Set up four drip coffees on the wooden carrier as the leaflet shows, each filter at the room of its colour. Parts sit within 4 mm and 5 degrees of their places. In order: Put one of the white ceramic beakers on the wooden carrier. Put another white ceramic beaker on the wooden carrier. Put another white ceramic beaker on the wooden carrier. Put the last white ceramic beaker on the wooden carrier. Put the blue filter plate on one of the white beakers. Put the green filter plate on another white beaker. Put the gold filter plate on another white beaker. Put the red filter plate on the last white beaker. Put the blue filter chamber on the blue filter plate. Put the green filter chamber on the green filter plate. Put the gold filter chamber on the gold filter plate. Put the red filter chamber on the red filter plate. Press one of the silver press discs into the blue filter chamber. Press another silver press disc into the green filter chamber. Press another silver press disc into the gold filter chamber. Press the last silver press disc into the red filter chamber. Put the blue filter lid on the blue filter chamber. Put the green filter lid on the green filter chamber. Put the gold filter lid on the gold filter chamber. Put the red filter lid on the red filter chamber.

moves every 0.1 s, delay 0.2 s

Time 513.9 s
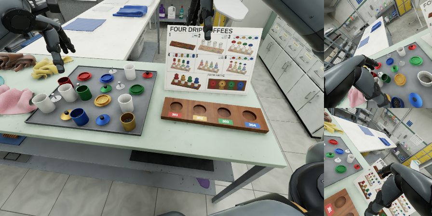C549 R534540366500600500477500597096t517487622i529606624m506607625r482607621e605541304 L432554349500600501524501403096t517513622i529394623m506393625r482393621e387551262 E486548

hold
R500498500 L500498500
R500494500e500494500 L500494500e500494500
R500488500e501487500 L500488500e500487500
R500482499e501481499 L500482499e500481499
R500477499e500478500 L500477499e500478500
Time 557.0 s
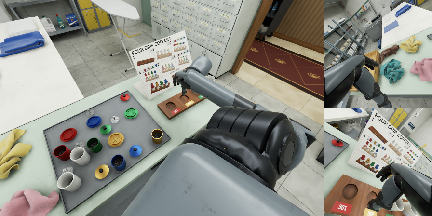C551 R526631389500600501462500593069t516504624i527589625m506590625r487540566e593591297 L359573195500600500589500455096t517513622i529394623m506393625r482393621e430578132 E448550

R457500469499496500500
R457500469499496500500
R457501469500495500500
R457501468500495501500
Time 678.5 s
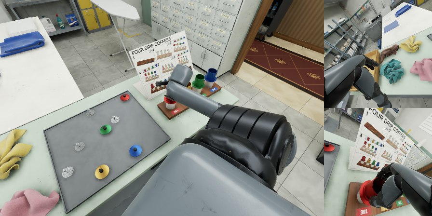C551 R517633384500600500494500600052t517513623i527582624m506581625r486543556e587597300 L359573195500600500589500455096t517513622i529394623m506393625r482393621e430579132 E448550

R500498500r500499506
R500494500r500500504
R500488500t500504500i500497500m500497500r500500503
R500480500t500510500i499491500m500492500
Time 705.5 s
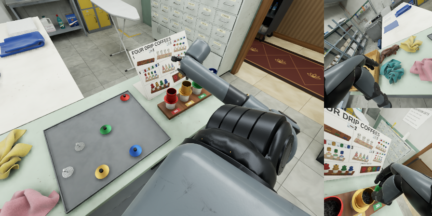C551 R536616400501600504513496599023t517527623i525566624m506566624r487540566e589592305 L359573195500600500589500455096t517513622i529394623m506393625r482393621e430579132 E448550

R455504473500488500500e495502506
R455504473500487500500
R455505473499486501500
R455505474499486501500
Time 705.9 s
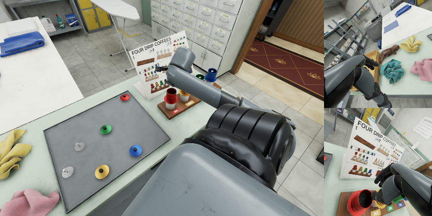C551 R516618388501600504495496600023t517527623i525566624m506566624r487540566e587593307 L359573195500600500589500455096t517513622i529394623m506393625r482393621e430579132 E448550

R455505474500485501500
R455506474500485500500e488500514
R455507473499485500500e485501516
R455507473499485501500e482504515
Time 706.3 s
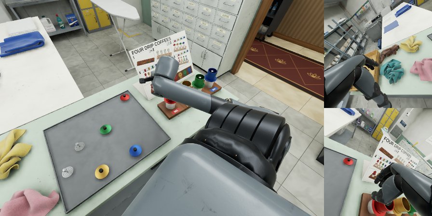C551 R496620376499600504473496596023t517527623i525566624m506566624r487540566e583594311 L359573195500600500589500455096t517513622i529394623m506393625r482393621e430578132 E448550

R455507474500485501500e480506515
R455507474500485501500e477506514
R455508473500485501500e474507513
R455509473500486501500
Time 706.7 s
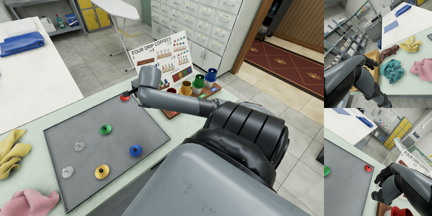C551 R476623364499600503453496588023t517527623i525566624m506566624r487540566e575595319 L359573195500600500589500455096t517513622i529394623m506393625r482393621e430578132 E448550

R455509474499486501500
R455509473499486501500
R456510473500487500500
R456511473500488500500
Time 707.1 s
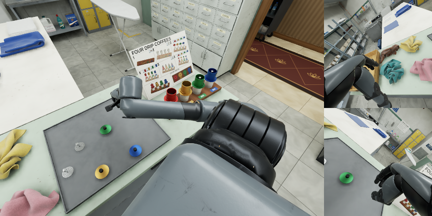C551 R457627352498600503435496576023t517527623i525566624m506566624r487540566e562599324 L359573195500600500589500455096t517513622i529394623m506393625r482393621e430579132 E448550

R456511474499488501500
R456511473499488501500
R456512473500489501500
R456512474500490501500
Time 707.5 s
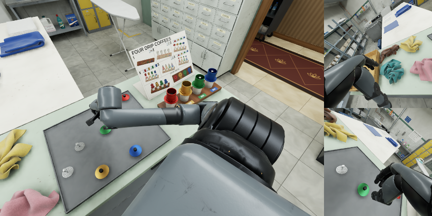C551 R437632340498600502421497562023t517527623i525566624m506566624r487540566e546603326 L359573195500600500589500455096t517513622i529394623m506393625r482393621e430579132 E448550

R457513474500491501500
R458515474500492501500
R465516479500494500500
R475515485499497500500e478500495
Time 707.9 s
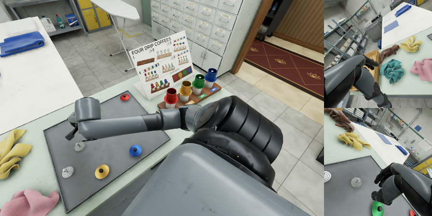C551 R418638329497600502413497549023t517527623i525567624m506566624r487540566e529606325 L359573195500600500589500455096t517513622i529394623m506393625r482393621e430579132 E448550

R487512492499499501500
R497510498
R501506500
hold
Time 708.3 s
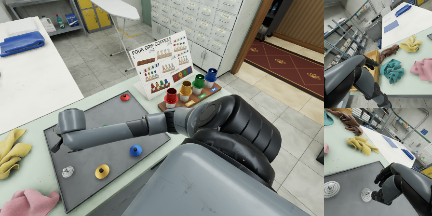C551 R407644322498600502410497544023t517527623i525567624m506566624r487540566e519606322 L359573195500600500589500455096t517513622i529394623m506393625r482393621e431579132 E448550

hold
R500500501
hold
hold
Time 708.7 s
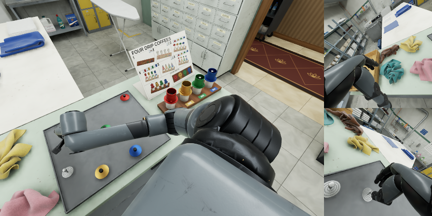C551 R407646322497600501410497544023t517527623i525567624m506566624r487540566e519607321 L359573195500600500589500455096t517513622i529394623m506393625r482393621e430579132 E448550

R501506501
R501513501
R501515500
R501514500t500502500i500498500m500498500
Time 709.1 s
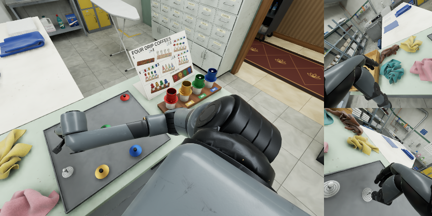C551 R407647322497600501410497544023t517527623i525567624m506566624r487540566e519607321 L359573195500600500589500455096t517513622i529394623m506393625r482393621e430579132 E448550

R500511499t500501500i500499500m500500501
R500508500t500505499i500498500m500498500r500500499
R500505500t500503500i500497500m500497500r500500501
R500504500i500499500m500498500r500501500
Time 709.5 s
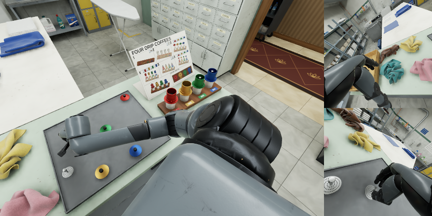C551 R407653322497600501410497544020t517529623i525565624m506565624r487540566e520608320 L359573195500600500589500455096t517513622i529394623m506393625r482393621e430579132 E448550

Rt500499501i500499500m500498500r500500501
Rt500501500i500499500
Rt500505499i500497500m500497499r500500498
Rt500504500i500496500m500496500r500500499
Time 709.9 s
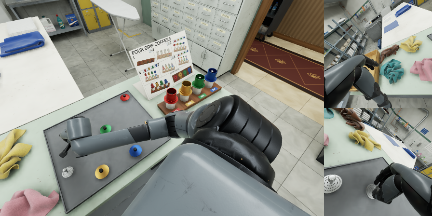C551 R407655322497600501410497544016t517531623i525564624m506563625r487541566e520609319 L359573195500600500589500455096t517513622i529394623m506393625r482393621e430579132 E448550

Rt500503500i500496500m500496500r500500501
Rt500502501i500495500m500496501r500500501
Rt500503500i500495500m500496500
Rt500499500i500501500m500495500
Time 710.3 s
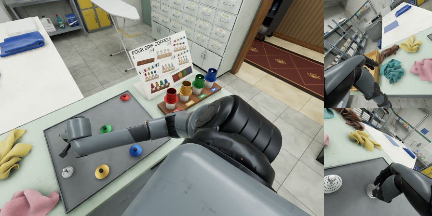C551 R407655322497600501410497544009t517534623i525560625m506559624r487540566e520609319 L359573195500600500589500455096t517513622i529394623m506393625r482393621e430579132 E448550

Ri500501500m500494500
Rt500504499i500497499m500499499
Rt500509498i499494499m500499499r500500498
Rt500508498i500495499m500501499r500500497
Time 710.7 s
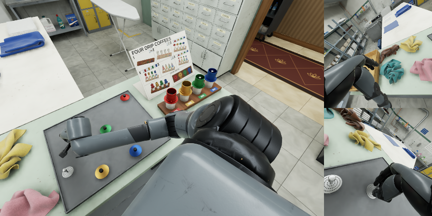C551 R407655322497600501410497544007t517534624i525559625m506555625r487540567e520609319 L359573195500600500589500455096t517513622i529394623m506393625r482393621e430579132 E448550

Rt501508498m500499499
Ri500495498m500498498r500500497
Rt502509497i500494498m500497498r500500497
hold
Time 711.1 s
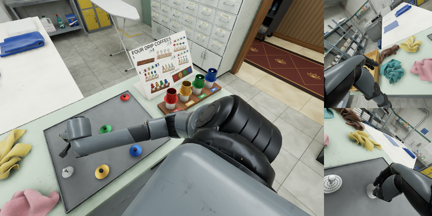C551 R407655322497600501410497544005t516536623i524558625m506555624r487540564e520609319 L359573195500600500589500455096t517513622i529394623m506393625r482393621e430579132 E448550

Rr500500497
R500499500i499493498
R500496500r500501497
R501491501t501509497
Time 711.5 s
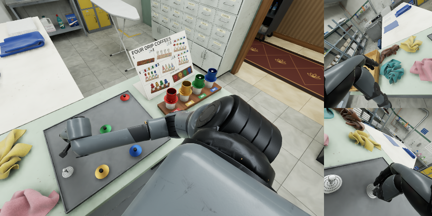C551 R407655322497600501410497544004t517536623i524558625m506555624r487540561e520609319 L359573195500600500589500455096t517513622i529394623m506393625r482393621e430579132 E448550

R506487503r500501498
R512484507500502500500r500501498
R522482513500504500500t502510497i499492497
R530480517500506500500r500501499
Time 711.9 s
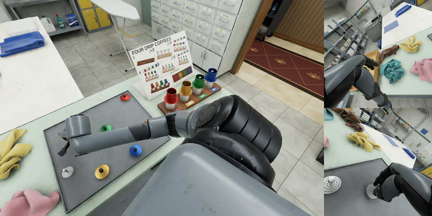C551 R408651323497600501410497544003t517537623i524558625m506554624r487541558e521608320 L359573195500600500589500455096t517513622i529394623m506393625r482393621e430579132 E448550

R536479521500508500500e531494510
R540478523500509500500t502511497i499492497m500497499
R542478525500511499500
R542479525500512499500
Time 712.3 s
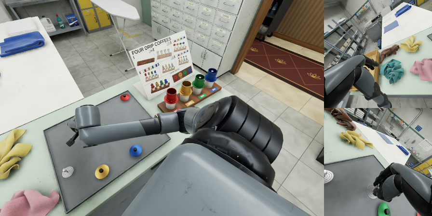C551 R420643330496600502414496551003t517537623i524558625m506554624r486543556e532607324 L359573195500600500589500455096t517513622i529394623m506393625r482393621e430579132 E448550

R542480525500513499500
R543481525500514499500
R543482525500515500500
R544482525500516500500e531490498
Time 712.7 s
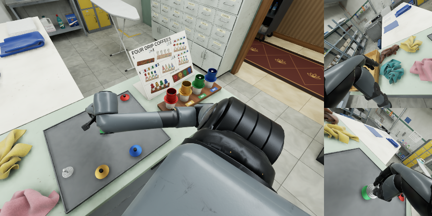C551 R438633340497600502424496565003t517537623i524558625m506554624r486543556e547604325 L359573195500600500589500455096t517513622i529394623m506393625r482393621e430579132 E448550

R544483526500516499500
R544484526500516499500
R544486526500517499500
R545487526500517499500
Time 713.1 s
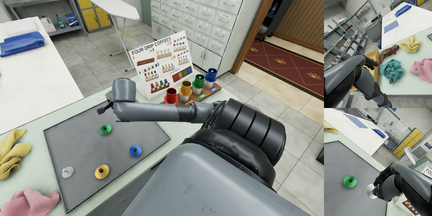C551 R457625351497600503441496581003t517537623i524558625m506554624r486543556e561600324 L359573195500600500589500455096t517513622i529394623m506393625r482393621e430579132 E448550

R545487526500518499500
R545488526500518499500e520493490
R545489526500517499500e519494489
R546490527500517499500e517496488
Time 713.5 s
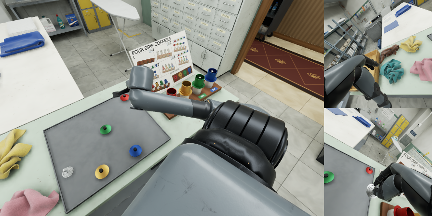C551 R476619362498600503463496593003t517537623i524558625m506554624r486543556e571598319 L359573195500600500589500455096t517513622i529394623m506393625r482393621e430579132 E448550

R546491527500517500500e514498488
R546492526500517500500e513498489
R546494526500516499500
R546495527500515499500t503511497i499491497m500498500
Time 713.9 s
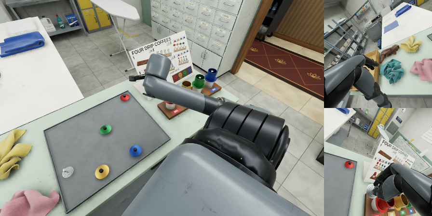C551 R496614374499600503488497599003t517537623i524558625m506554624r486543556e579596314 L359573195500600500589500455096t517513622i529394623m506393625r482393621e430579132 E448550

R546495527500514499500
R546497526500513499500
R546498526500512500500e508496493
R545499525500511500500
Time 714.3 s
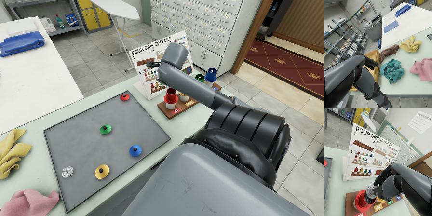C551 R516611386500600503510497599003t517537623i524558625m506554624r486543556e583595310 L359573195500600500589500455096t517513622i529394623m506393625r482393621e430578132 E448550

R537503521501508499500
R527508516501505499500
R514512509
R504514502
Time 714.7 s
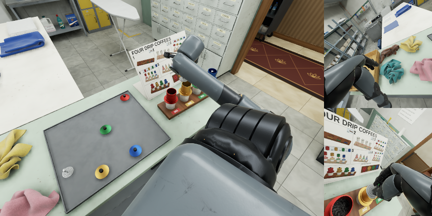C551 R534611396500600503526497597003t517537624i525558625m506554624r486543556e585595307 L359573195500600500589500455096t517513622i529394623m506393625r482393621e430579132 E448550

R500511499
R500506500
R500503500
R500502500
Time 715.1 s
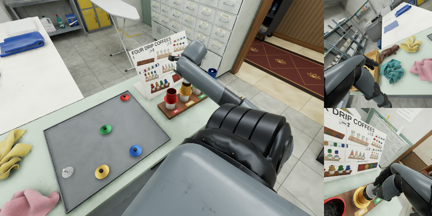C551 R538616398501600504527496596003t517537624i525558625m506554624r486543556e586596305 L359573195500600500589500455096t517513622i529394623m506393625r482393621e430579131 E448550

hold
R500500500500501500500
hold
hold
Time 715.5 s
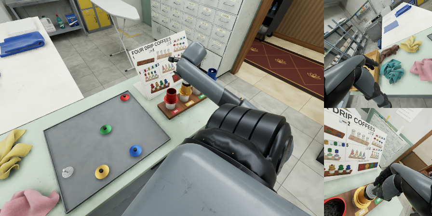C551 R538617398501600504527496596003t517537624i525558625m506554624r486543556e586596304 L359573195500600500589500455096t517513622i529394623m506393625r482393621e430579131 E448550

R501504500
R502507500
R502507500
R500506500
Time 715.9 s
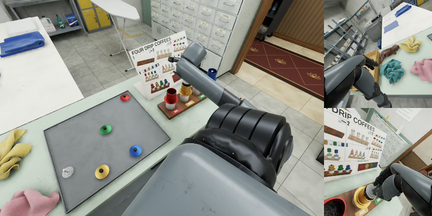C551 R538618399501600504528496596003t517537624i525558625m506554624r486543556e586596304 L359573195500600500589500455096t517513622i529394623m506393625r482393621e430579132 E448550

R500509500
R500512500e502500498
R500513500i499490496m500499499
R500513500
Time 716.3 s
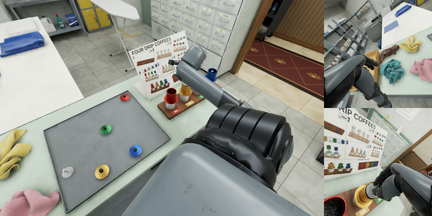C551 R539621399501600504528496596003t517537624i525558625m506554624r486543556e586597303 L359573195500600500589500455096t517513622i529394623m506393625r482393621e430579132 E448550

R500511500
R499509500
R500505500
R500502500
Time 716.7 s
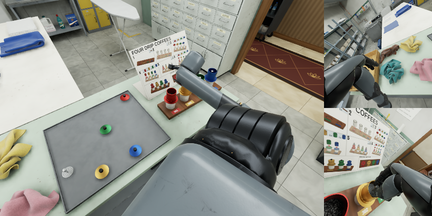C551 R539627399501600504528496596003t517537624i524558625m506554624r486543556e586597302 L359573195500600500589500455096t517513622i529394623m506393625r482393621e430578131 E448550

hold
hold
R500499500t501508498i499492498
R500498500t500503499i500497499m500499500
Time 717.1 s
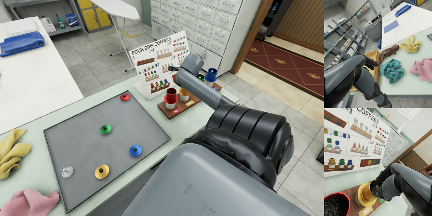C551 R538628399501600504528496596003t517537624i524558625m506554624r486543556e586598302 L359573195500600500589500455096t517513622i529394623m506393625r482393621e430578132 E448550

R500497500t500499500i500501500m500501500
R500496500t500499500m500502500
Rt501498500i500502500m500503500
Rt500498500i500502500m500503500
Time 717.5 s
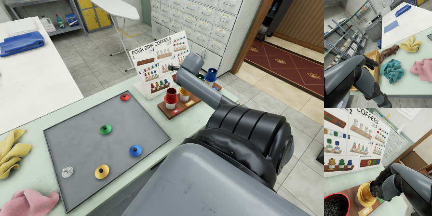C551 R538627398501600504528496596006t517535624i525560625m506555624r486543556e586598302 L359573195500600500589500455096t517513622i529394623m506393625r482393621e430578131 E448550

Rt500497500i500503500m500503500
Ri500501500m500503500r500499503
Rm500503500r500498506
R500499500r500498506
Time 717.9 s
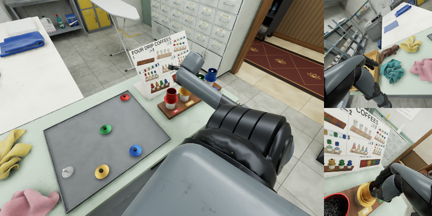C551 R538627399501600504528496596011t517533624i525562625m506559624r486543556e586597302 L359573195500600500589500455096t517513622i529394623m506393625r482393621e430578132 E448550

R500494500r500499504
R500487499t500498500i500502500m500502501r500500502
R498479498500499500500t500495500i500505500m500506501r500500503
R494474496m500505500r500500503
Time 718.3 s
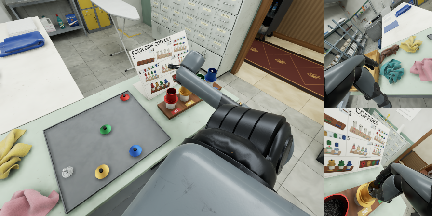C551 R538625399501600504528496596013t517532624i525562625m506561624r487541563e586597302 L359573195500600500589500455096t517513622i529394623m506393625r482393621e430578131 E448550

R483473489500497500500r500500503e500494509
R471476482499494500500e499495509
R462484476499491500500e496498508
R455492472500489500500e494501507
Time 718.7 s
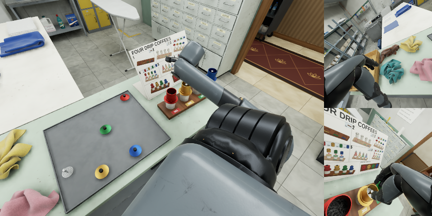C551 R533614395501600504525496597023t517527624i525567625m506566624r487541566e586596305 L359573195500600500589500455096t517513622i529394623m506393625r482393621e430578131 E448550

R453498471500488500500e494501508
R454502470500487500500
R454504470500485500500
R454504470499484500500
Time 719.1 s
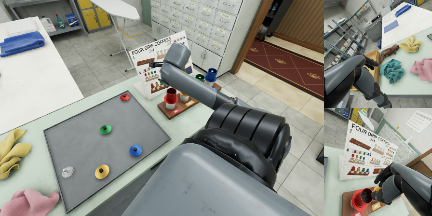C551 R514612383501600504508496600023t517527624i525567625m506566624r487541566e584595308 L359573195500600500589500455096t517513622i529394623m506393625r482393621e430579132 E448550

R454505470499484501500
R454506469500483501500e490500512
R455506468500482501500e489499513
R456507468499482501500e485501514
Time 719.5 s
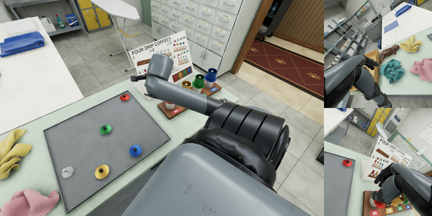C551 R494614369500600504484496599023t517527624i525567625m506566624r487541566e579596313 L359573195500600500589500455096t517513622i529394623m506393625r482393621e430579132 E448550

R456508468499482501500
R456508467500481501500
R457509467500481500500
R457510467499481500500
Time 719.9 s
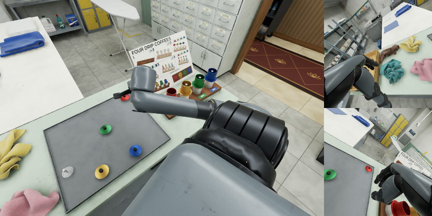C551 R474617355499600503458496591023t517527624i525567625m506566624r487541566e573596319 L359573195500600500589500455096t517513622i529394623m506393625r482393621e430578132 E448550

R457510467499482501500
R458511466499482501500
R458512465500482501500
R458512464500482501500
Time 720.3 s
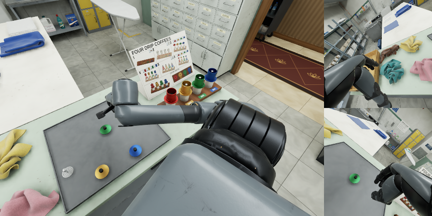C551 R456621340499600503435497576023t517527624i525567625m506566624r487541566e561599324 L359573195500600500589500455096t517513622i529394623m506393625r482393621e430578132 E448550

R459513464499483501500
R459514464499484501500
R459514464500484501500e465506500
R460515463500485501500e465504498
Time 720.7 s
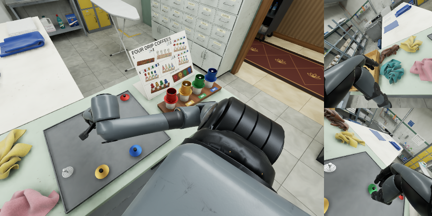C551 R438627324498600502418497557023t517527624i525567625m506566624r487541566e547603326 L359573195500600500589500455096t517513622i529394623m506393625r482393621e430578132 E448550

R461516463499486501500
R461516463499487501500
R461517463499488501500
R463518464500490500500
